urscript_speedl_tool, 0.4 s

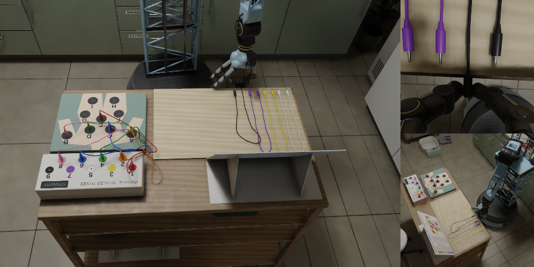R 252 1166 1179, 1 99 -17, -100 0 -7, 8, tips 0 -17 176, 30 120 161, 0 15 179, -30 125 157. Base. Camera 1970, 5 80 60, 100 -6 0

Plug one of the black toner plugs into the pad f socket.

speedl(in_tool([-0.006, -0.001, 0.001, -0.01, 0.02, 0.01]), a=5)
rq_move(255)
set_thumb([0.000, 0.010, -0.007])
set_index([0.000, -0.027, 0.023])
set_middle([0.000, -0.022, -0.011])
set_ring([0.000, -0.020, 0.016])
set_base([0.000, 0.000, 0.000])
